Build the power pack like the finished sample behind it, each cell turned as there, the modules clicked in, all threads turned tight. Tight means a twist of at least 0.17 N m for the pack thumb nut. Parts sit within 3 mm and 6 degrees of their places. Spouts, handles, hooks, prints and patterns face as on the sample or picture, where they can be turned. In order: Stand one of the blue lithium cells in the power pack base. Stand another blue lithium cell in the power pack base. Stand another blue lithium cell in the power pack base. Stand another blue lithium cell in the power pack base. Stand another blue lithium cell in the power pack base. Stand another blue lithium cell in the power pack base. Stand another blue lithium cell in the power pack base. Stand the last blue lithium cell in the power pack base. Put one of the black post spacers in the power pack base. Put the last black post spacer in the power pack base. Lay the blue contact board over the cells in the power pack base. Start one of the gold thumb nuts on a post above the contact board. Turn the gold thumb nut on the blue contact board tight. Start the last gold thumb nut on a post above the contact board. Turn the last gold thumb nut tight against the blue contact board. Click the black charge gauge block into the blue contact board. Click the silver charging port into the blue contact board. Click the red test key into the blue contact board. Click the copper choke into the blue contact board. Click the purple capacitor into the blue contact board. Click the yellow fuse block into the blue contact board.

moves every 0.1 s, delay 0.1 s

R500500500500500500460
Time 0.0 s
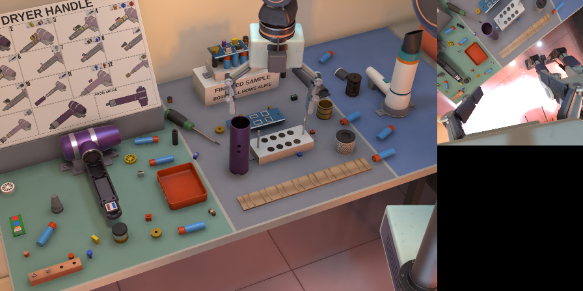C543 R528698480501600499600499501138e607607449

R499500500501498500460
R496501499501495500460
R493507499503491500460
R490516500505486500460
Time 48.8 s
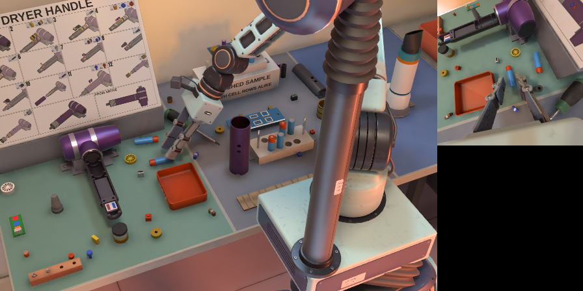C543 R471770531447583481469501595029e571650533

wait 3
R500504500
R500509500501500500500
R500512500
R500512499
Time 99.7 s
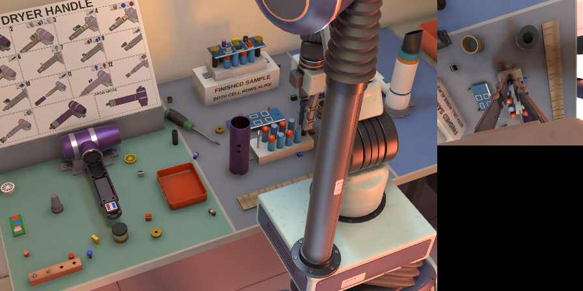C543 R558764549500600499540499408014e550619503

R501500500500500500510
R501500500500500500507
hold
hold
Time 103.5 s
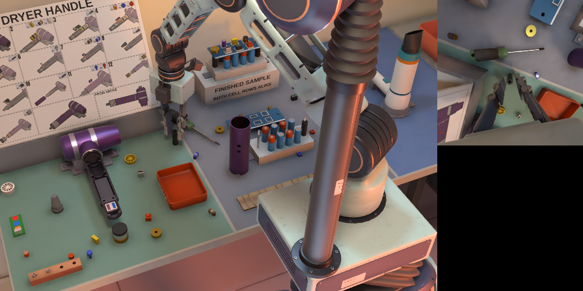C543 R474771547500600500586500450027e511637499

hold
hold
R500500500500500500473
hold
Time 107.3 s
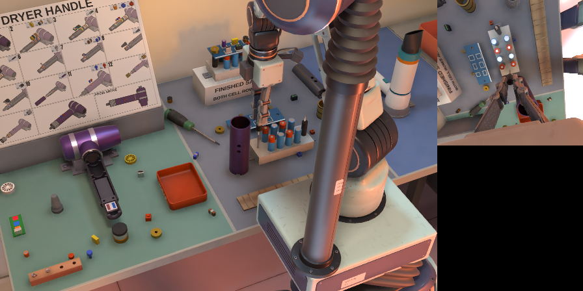C543 R527749536501600499540498408014e541611482

R500503500
R500505500
hold
hold
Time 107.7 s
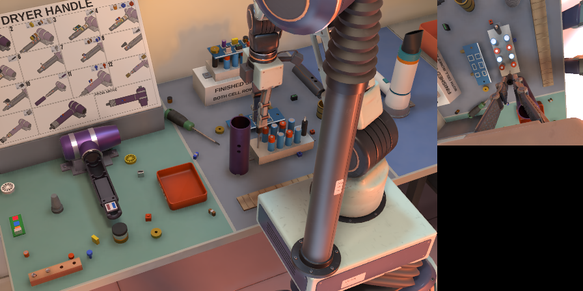C543 R527751536501600499540498408014e540612483

hold
R500506500
R500512500
R500516501
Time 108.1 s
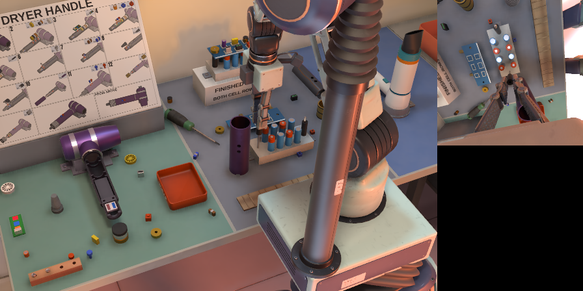C543 R527753536501600499540498408014e539612484

R500519500
R500520500
R500520500
R500515500500500500500
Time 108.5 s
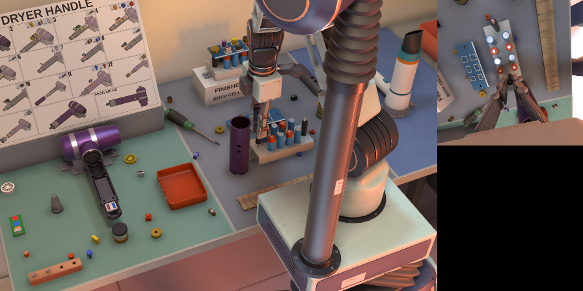C543 R527761536501600498540498408014e536616490

R500510501
hold
R500501500
hold
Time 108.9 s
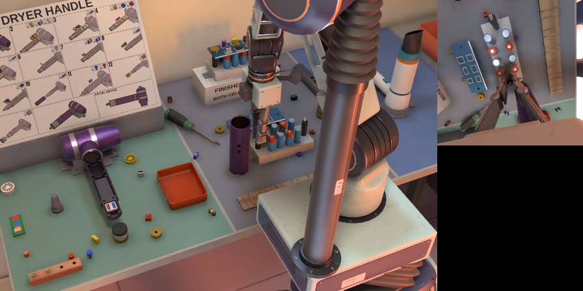C543 R527765536501600498540498408014e534618493

hold
R500501500500500500540
R500501500500500500540
R500500500500500500540
R501499500500500500540
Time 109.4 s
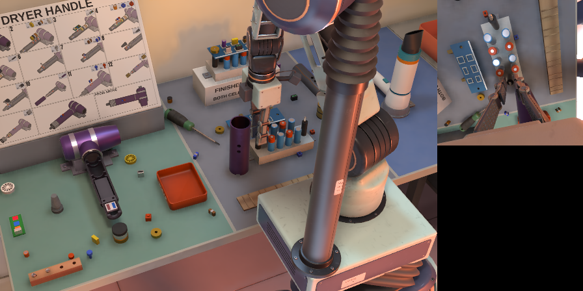C543 R527765536501600499540498408025e534618494

R501500500500500500530
R500500500
hold
hold
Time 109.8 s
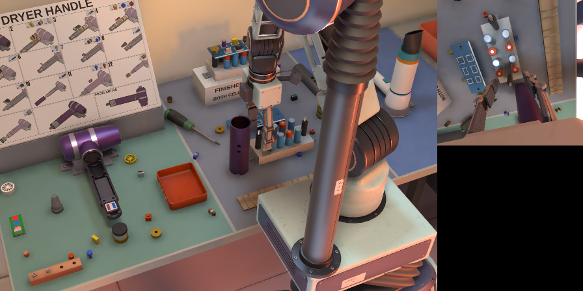C543 R527765536501600498540498408068e535618493

R500494500
R500484501
R500472507
R500463517500501500500
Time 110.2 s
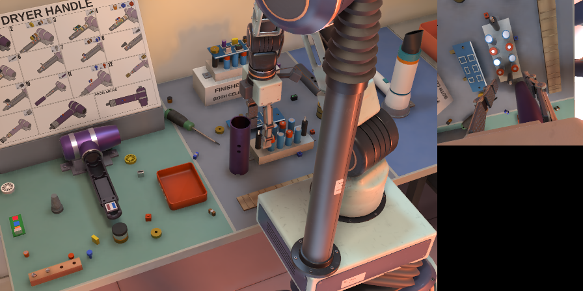C543 R527761536501600499540498408068e536617491

R500466530
R500478544
R500498549
R500516547500501500500
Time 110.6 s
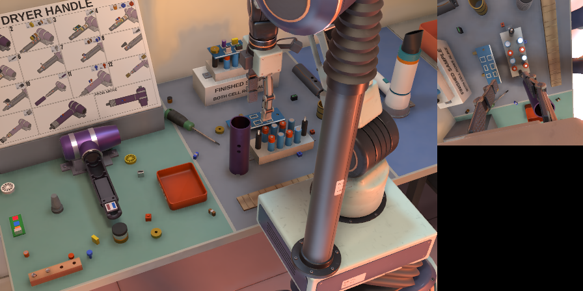C543 R527748549501600499539499408068e538615489

R500532538
R500543525
R499541512501500501500
R500530505
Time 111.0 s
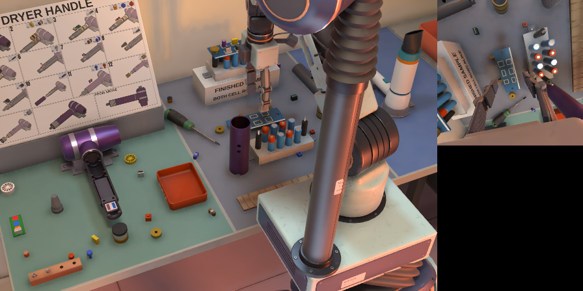C543 R527760565501600498538497408068e533627505

R500519501
R500510499
R500504499
hold
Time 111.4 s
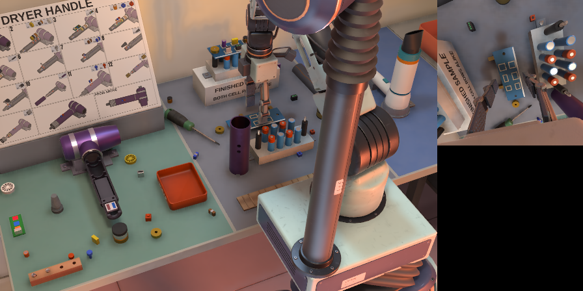C543 R527769566500600498538498408068e532632511

hold
hold
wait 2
R500507500501500500500
R500513500
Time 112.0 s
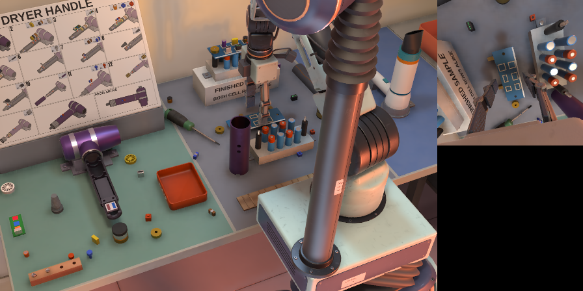C543 R527770566500600499538499407068e532632511

R500513500501500500500
R500510500
R500506499
R500502500
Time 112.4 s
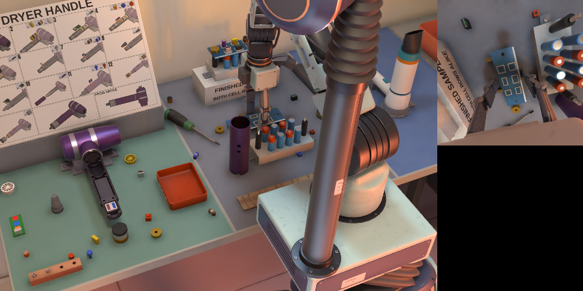C543 R527775566500600500538500408068e531634513

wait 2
R500500500500500500460
R500500500500500500460
R500500500500500500460
R500500500500500500460
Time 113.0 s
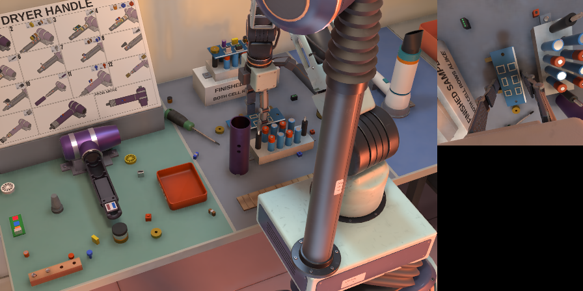C543 R527775566500600500538500407057e531634513

R500500500500500500490
R500500500500500500490
R500500500500500500490
hold
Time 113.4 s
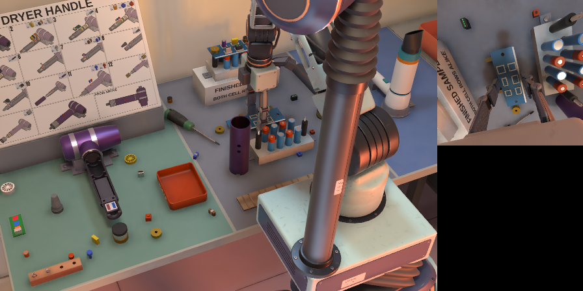C543 R527775566500600500538500407055e531634513

R500495500
R500487500
R501475498
R502462496
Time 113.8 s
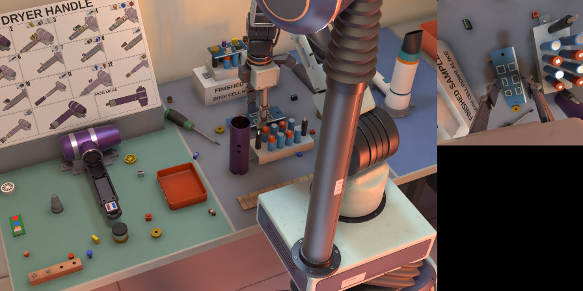C543 R527773566500600500538500407055e532633512

R506456490499499500500
R510458482
R516468475
R522482467
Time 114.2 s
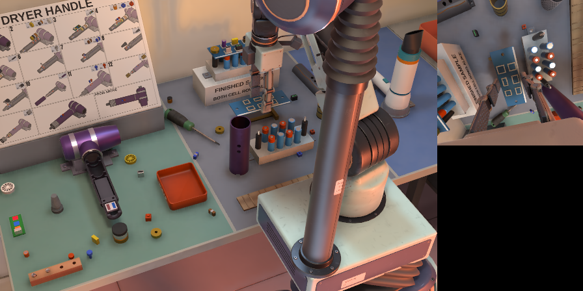C543 R530755562500600500539500408055e536622500

R524495463499499500500
R523503464
R518508473
R510511485499500499500
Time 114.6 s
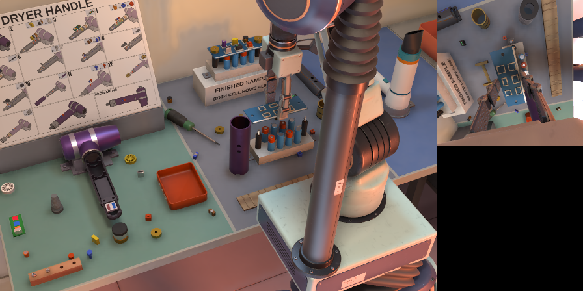C543 R539751547499600500540500408055e544613490

R504510494
R501507499
R500503500
hold
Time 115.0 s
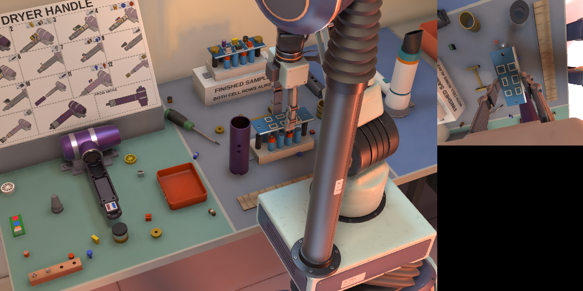C543 R542755543500600499540499408055e544614491

hold
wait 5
R500502500
R500504500501499500500
R500504500
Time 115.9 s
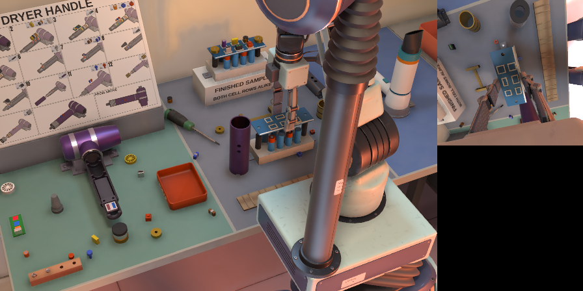C543 R542755543500600499540499408055e544614491

R501504499501500500500
R501504500
R500505500
hold
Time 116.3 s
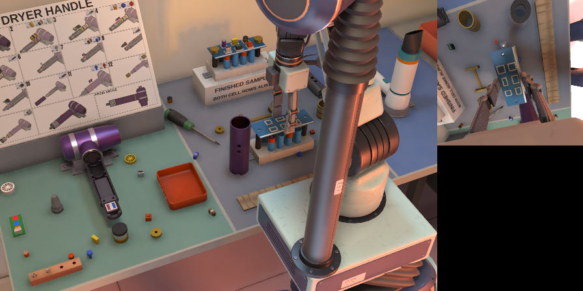C543 R542757542500600501540501408055e544614492

hold
hold
R500503501
R500506501
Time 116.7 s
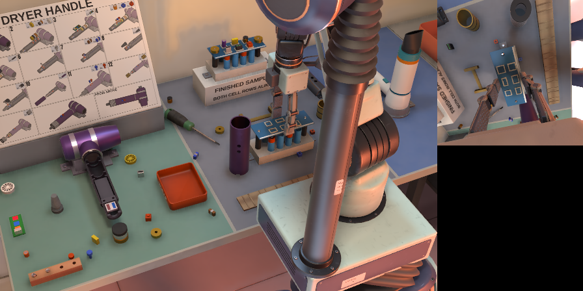C543 R542758542500600501540500408055e543615493

R500507500
R500506500
hold
hold
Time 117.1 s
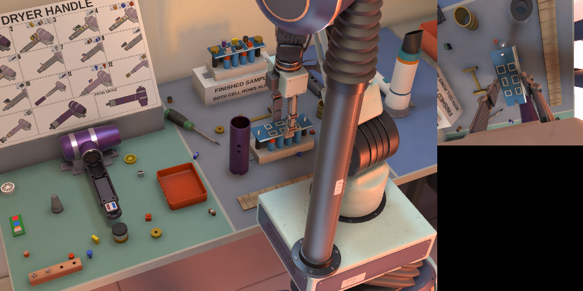C543 R542761543500600500540500408055e543616495

hold
hold
R500501500500500500510
R500501500500500500507
hold
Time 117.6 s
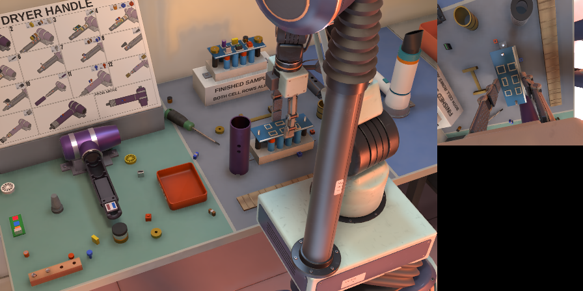C543 R542761543500600500540500408057e543616495

hold
R500499500
R500493500500499500500
R500483499500497500500
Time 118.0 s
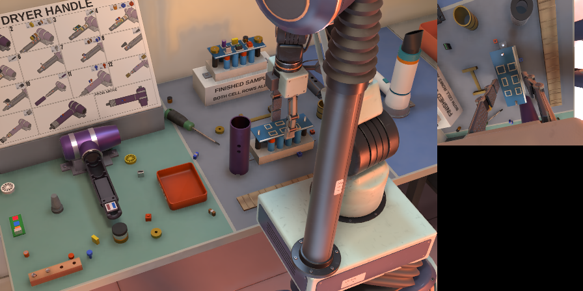C543 R542761543500600500540500408062e543616495

R496470496500493500500
R492458493500487500500
R486455486499483500500
R479459479499483500500
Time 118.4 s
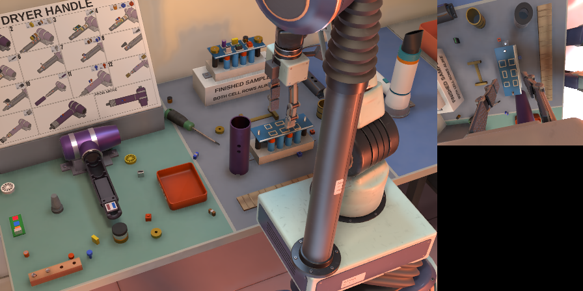C543 R541748541500600501551501414062e547610484

R471465473499482500500
R467473468499482500500
R465481466499482500500
R462485464500482500500
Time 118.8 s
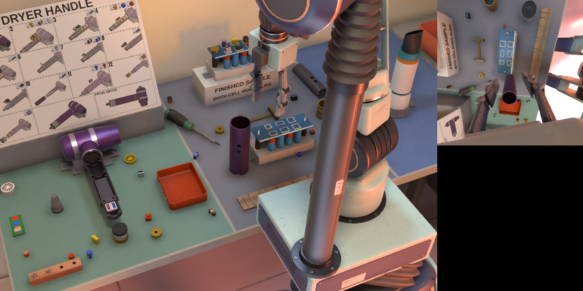C543 R530733530500600500571500430062e555605469

R462490464499483500500
R461494463499483500500
R461496463499482500500
R461498463499482501500
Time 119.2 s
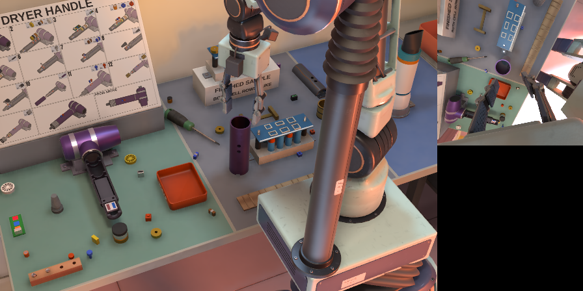C543 R513728514500600501587500451062e558603461

R461501463499482501500
R462504463499483500500
R462507464499483500500
R462511464499482501500
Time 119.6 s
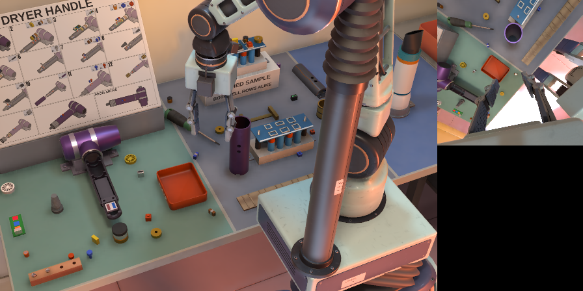C543 R496728498501600500597499477062e555604460

R463516465499482501500
R464521467499483501500
R467528470499483501500
R471533474500483501500e461513502
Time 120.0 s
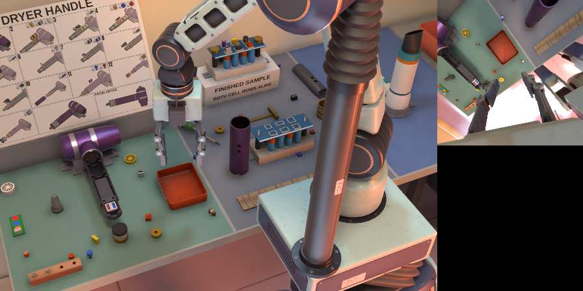C543 R480735482501600500600499504062e543606462

R476539478500482501500
R480545482500482500500
R486549488500483500500
R491549492500483501500
